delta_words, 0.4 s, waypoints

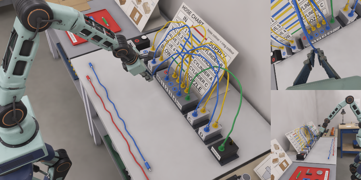R 63 995 932, 43 86 26, 26 16 -95, 12. Base. Camera 1121, 0 76 65, 100 0 0

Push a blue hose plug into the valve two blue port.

R right 51 down 11 near 9 tipnear 2 ccw 7 tipright 13 close 12 B500500500
